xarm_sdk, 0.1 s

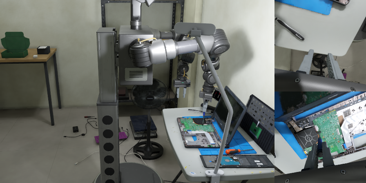R 471 -29 125, -7 1 -100, -18 -98 0, 11. L 373 216 115, 0 0 -100, -100 -4 0, 33. Base. Camera 0 -1473 803, 4 93 -36, 100 -4 1
right.set_servo_cartesian([470.6, -28.5, 124.9, -180.0, 4.2, -10.6])
right.set_gripper_position(86)
left.set_servo_cartesian([373.3, 215.6, 115.1, 179.8, -0.1, -87.5])
left.set_gripper_position(254)
base.move(0.0, 0.0, 0.0)

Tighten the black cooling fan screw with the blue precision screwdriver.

right.set_servo_cartesian([469.7, -28.5, 119.7, -180.0, 4.2, -20.6])
right.set_gripper_position(2)
left.set_servo_cartesian([373.5, 215.2, 115.1, 179.8, -0.1, -87.5])
